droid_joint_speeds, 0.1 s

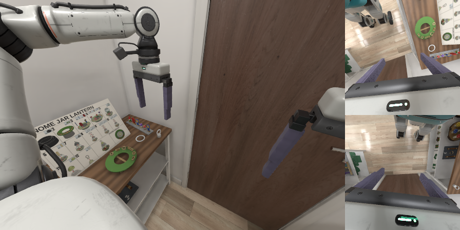R joints 145 21 -115 102 -41 82 -115, 366 -70 376, 0 0 -100, 0 100 0, 128. L joints -15 126 32 102 126 -94 28, 389 360 375, 0 0 -100, 0 100 0, 128. Torso joints 400. Base. Head 40 32. Camera 139 57 590, 65 55 -53, 64 -77 0

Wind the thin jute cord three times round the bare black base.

[0.01, 0.01, 0.00, 0.02, 0.00, 0.00, 0.01, 0.00, 0.01, 0.00, 0.00, 0.01, 0.00, 0.00, 0.01, 0.00, 0.000, -0.167, 0.001, 0.04, 0.00, 0.00]
